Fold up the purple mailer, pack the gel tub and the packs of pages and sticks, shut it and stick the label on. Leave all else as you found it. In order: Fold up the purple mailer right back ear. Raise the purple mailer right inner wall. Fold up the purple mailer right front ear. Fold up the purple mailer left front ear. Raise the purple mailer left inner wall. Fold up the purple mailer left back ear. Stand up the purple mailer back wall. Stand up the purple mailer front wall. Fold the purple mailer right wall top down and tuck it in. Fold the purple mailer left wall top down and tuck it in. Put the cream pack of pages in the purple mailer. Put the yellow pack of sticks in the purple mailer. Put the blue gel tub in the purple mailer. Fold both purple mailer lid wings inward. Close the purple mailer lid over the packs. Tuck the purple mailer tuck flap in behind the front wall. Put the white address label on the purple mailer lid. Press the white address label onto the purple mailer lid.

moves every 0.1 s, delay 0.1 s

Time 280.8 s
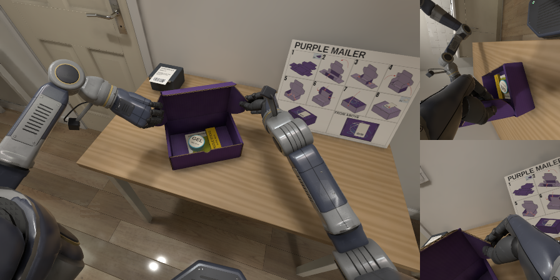C552 R526609373435553555559489580000t515537624i522551626m504551625r488547622l472549609e578623262 L457613359538573557425488565000t514461624i519448626m504450626r488452621l472451609e390595284 E512552

R506498509501482497500 L492498505499515503500e504485521
R505498510500481497500 L493498506500514502500e505485520
R505498511500481497500 L493497507500513502500
R505498512500481497500t502515495r500498499 L494497507499512503500
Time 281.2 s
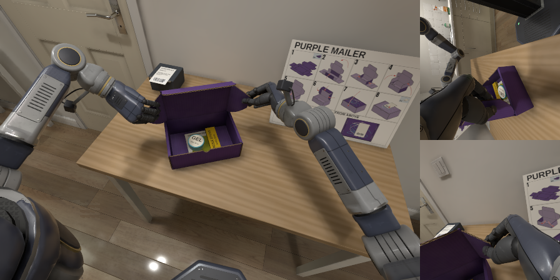C552 R528609376425555536535486593000t515537624i522551626m504551625r488547622l472549609e591612267 L454613361548575546443487581000t514461624i519448626m503450626r487452621l472451609e391589293 E512552

R503498512500481497500 L495497508499511503500
R501498511501482497500 L495498508500511502500
R500498510501483497500 L496498507500511502500
R499498507500486498500 L497498505500508502500
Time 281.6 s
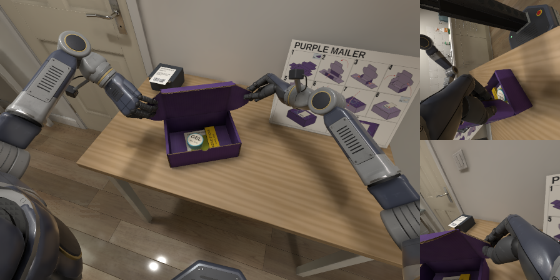C552 R529608382420559513504484599000t516537625i522550626m504551625r487546621l472549609e593600278 L451612365554577535461486591000t514461624i519448626m503450626r487451621l472451609e396582303 E512552

R498498504500490499500 L498498503500505501500
L499498501500503500500
L501498499
R501500494500505500500 L502499495501496500500
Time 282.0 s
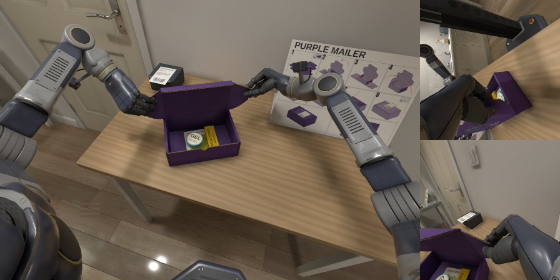C552 R529608383420560503492484598000t516537625i522550626m504551625r487546621l472549609e591598281 L451612366555577531468486594000t514461624i519448626m503450626r487451621l472451609e398580305 E512552

R501501491500511501500 L503500492501492499500
R501501488499515503500 L504500490500491498500
R501501487499517503500e514506481 L504500490500490498500t500482493r500501499e491509485
R500501487499518503500 L505501491501488498500e490510483
